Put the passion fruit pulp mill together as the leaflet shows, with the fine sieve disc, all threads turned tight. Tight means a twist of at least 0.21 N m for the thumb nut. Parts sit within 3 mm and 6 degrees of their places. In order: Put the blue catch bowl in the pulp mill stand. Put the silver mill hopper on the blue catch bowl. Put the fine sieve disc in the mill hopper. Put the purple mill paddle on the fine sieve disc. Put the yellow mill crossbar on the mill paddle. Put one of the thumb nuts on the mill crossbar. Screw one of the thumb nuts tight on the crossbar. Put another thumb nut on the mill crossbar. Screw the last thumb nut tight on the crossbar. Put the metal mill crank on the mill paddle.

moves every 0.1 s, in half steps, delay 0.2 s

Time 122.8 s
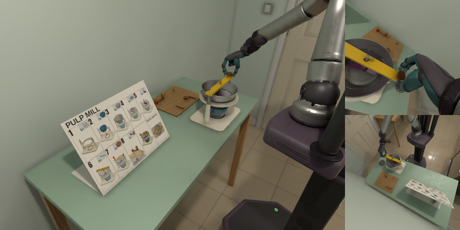C534 R578626540499600499422500562030t513524625i524568625m506569625r490543556l478542551e642519470

R455494494501494499500r500499503l500499503
R458492477503490497500i499500500l501497504
R499494448501488499500r500500502l501498503
R539496454501486499500t502507499
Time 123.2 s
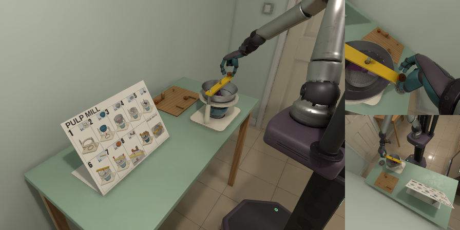C534 R574626539500600499420500560035t514519625i524569625m506569625r490541561l478540556e639519470

R555498497500486500500t501503499r500500502l501500502
R550500546500486500500t500501500r500500502
R555502572500488500500r500500502
R534502570500488500500l500501501
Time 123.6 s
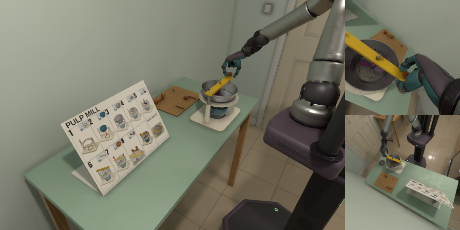C534 R579625536500600500415500553032t515525624i523569625m507575626r490541564l479538558e646519469

R483500555500488500500m499494499r500499501
R449500522500486500500i499492499m500499500r500499501
R449500482500486500500i500498500
R465500453500486500500
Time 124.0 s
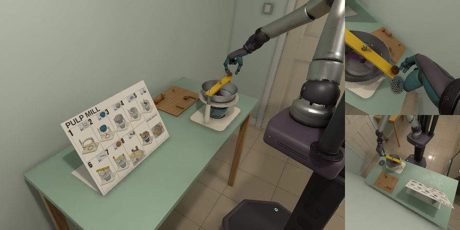C534 R581625546500600500412500548030t515524625i523570625m506568625r490540565l479539559e649524474

R466498444500488500500i500501500m500501500
R477498439500486500500t507502500
R517498434500486500500t510507500
R547500457500486500500t509512499
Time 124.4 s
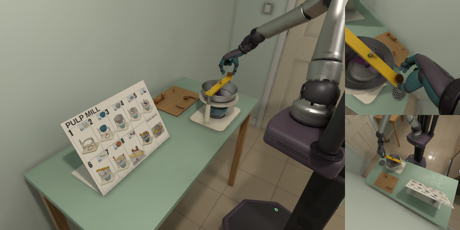C534 R575625541501600500409500541038t507516625i524569625m506569625r490540566l479539559e647524476

R552500508499488501500t503505499
R537500553499486501500t499500500
R537500581500488500500
R517500572500488500500t498499500m499493499
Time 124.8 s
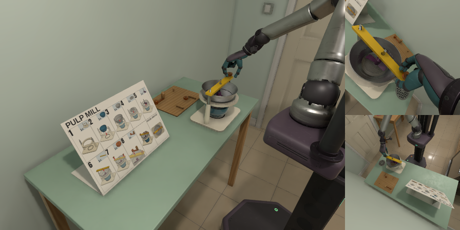C534 R579625535500600500405500533031t518526624i524569625m507574626r490540566l479539559e652523472

R472500549500488500500m500494499
R443500510500486500500i499492499m500499500
R455500471500486500500i500497500
R477498447501488499500i500499500
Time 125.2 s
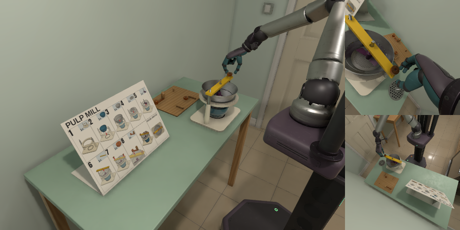C534 R580626547500600499403500525029t515525624i524570625m506568625r490540566l479539559e653529480

R480498436500488500500t501500500i500501500
R490498435500486500500
R531500440499486501500t509507500
R556498471500486500500t508512500
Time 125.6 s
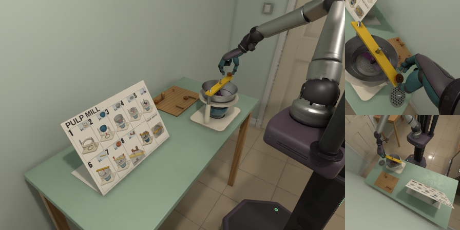C534 R575626540500600500402500518038t508516624i524569625m506569625r490540566l479539559e651529481

R546498519500486500500t503505500
R523498561500486500500t499501500
R517502587500488500500t498499500
R500502575500488500500m499494498
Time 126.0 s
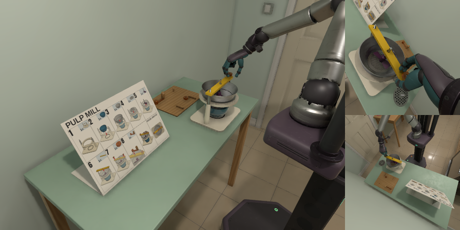C534 R580625537500600500400500508031t517526625i524569625m507575627r490540566l479539559e656530480

R460502539500488500500t499499500m500495499
R442500495500486500500i499493499m500499500
R463498458500486500500
R491498442503488500500i500499500m500501500
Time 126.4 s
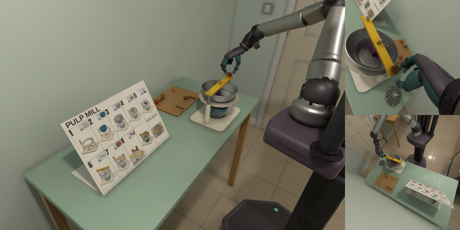C534 R578626547500600499400500501029t515525625i524570625m506568625r490540566l479539559e655535486

R494498433500488500500
R505498436500486500500i500501500
R543498450499486501500t509507500
R558500485500486500500t508511499
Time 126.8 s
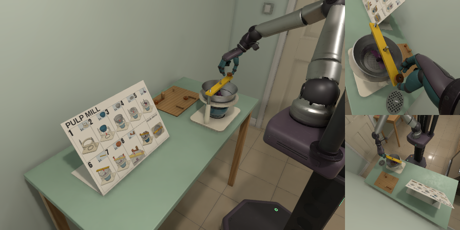C534 R575626537500600500400500493038t511516625i524569625m506569625r490540566l479539559e654533484

R540500530500488500500t503505499
R505500548500490500500t499500500
R491502542500494500500
Rm499494499
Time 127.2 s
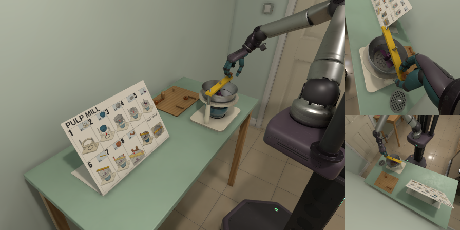C534 R581626538500600500401500485031t517526624i524569625m507575626r490540566l479539559e658535485

Ri500499500m499494499
Rt499500500m499494499
hold
R504498507i499497500m500494498
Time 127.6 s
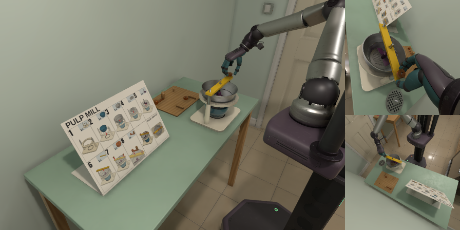C534 R580626541500600500401500483032t516524625i524571625m506572626r490540566l479539559e657536487

R508498531m500494498
R506498552i499496500m500493498
R475500541i499494499m500494498
R446500505i499491498m500501500
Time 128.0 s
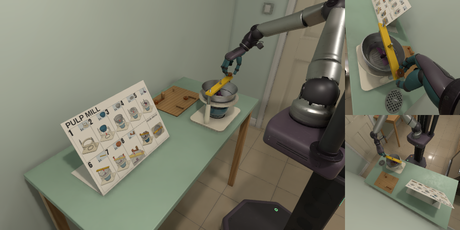C534 R580626543500600500401500483032t515524625i524574626m506568625r490540566l479539559e657537487

R455500465i499494499m500504501
R487498446i500501500
R504498438
R501498435t504500500i501503500
